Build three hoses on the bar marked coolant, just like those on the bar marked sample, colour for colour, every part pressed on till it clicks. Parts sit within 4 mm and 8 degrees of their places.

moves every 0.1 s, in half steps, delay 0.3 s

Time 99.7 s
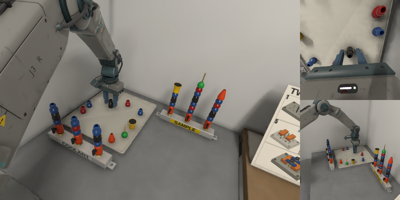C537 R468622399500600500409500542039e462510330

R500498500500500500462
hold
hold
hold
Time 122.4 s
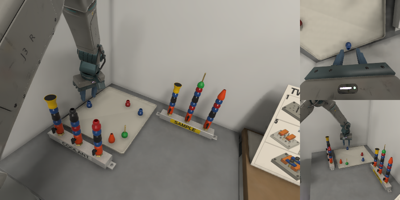C537 R445611394481597517431499428038e467494321

hold
hold
hold
R502510499
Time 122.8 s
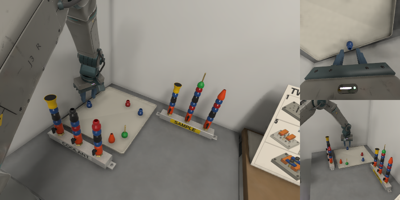C537 R444614396481597518431500427038e467497323

R502520499
R500532500
R500538500
R500534500
R500522500
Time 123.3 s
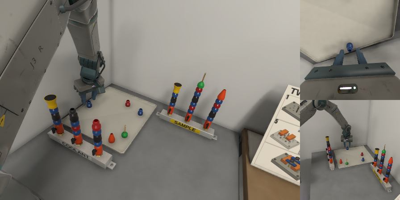C537 R444616396481597518431500427038e467498323

R500510500
hold
hold
R500500500500500500462
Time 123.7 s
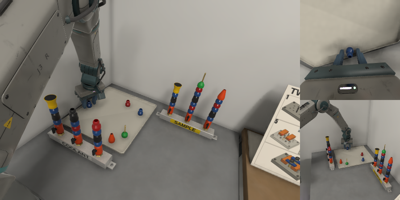C537 R444623396481597518431500427038e467502326

hold
hold
hold
hold
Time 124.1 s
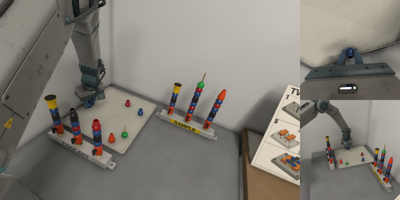C537 R444623396481597518431500427025e467503326

hold
R502486499
R502470499
R502444493
R503424485
R504414462498506501500
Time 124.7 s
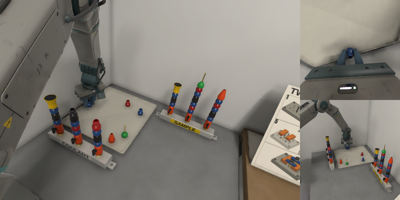C537 R444621396481597518431500427024e467502326

R509416440498514501500
R512422424500520500500
R512430419500524500500
R512436413497528500500
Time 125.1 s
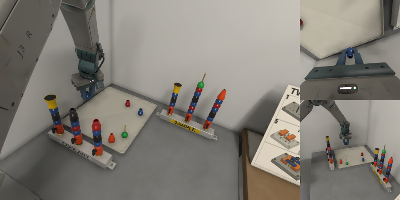C537 R445606390481596519429500430024e467490318

R514440409497532500500
R514442409500532500500
R516442408500532500500
R514444409498530501500
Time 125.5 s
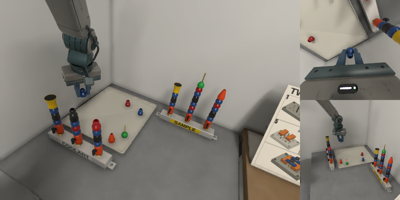C537 R448591372485597522417500444024e465473301

R514448409497528500500
R513460417499522498500
R510472431500514500500
R506488455
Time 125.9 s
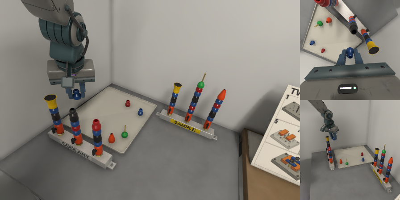C537 R451580355490596525407500463024e461460279

R503502473497502500500
hold
hold
R502500499
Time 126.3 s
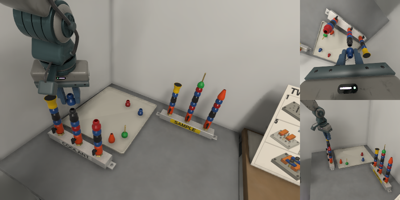C537 R453573340493596526404500473024e459455263

hold
R500500500
hold
R500502500
